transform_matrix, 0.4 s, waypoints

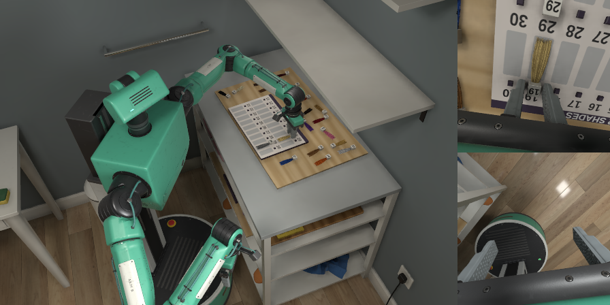R 424 -254 104, 1 -1 -100, -1 -100 1, 110. L 492 469 40, -1 -1 -100, -64 77 0, 25. Base. Camera 689 -875 1389, -24 64 -73, 96 28 -7
right matrix: 1.000 -0.010 0.009 0.424 -0.010 -1.000 -0.010 -0.254 0.009 0.009 -1.000 0.104; gripper: 0.110
left matrix: -0.770 -0.639 -0.007 0.492 -0.639 0.770 -0.007 0.469 0.009 -0.001 -1.000 0.040; gripper: 0.025
base: 0.000 0.000 0.000

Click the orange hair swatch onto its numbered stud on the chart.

right matrix: 1.000 -0.010 0.008 0.425 -0.010 -1.000 -0.009 -0.254 0.008 0.009 -1.000 0.104
left matrix: -0.769 -0.639 -0.010 0.497 -0.639 0.769 -0.007 0.469 0.012 0.001 -1.000 0.060
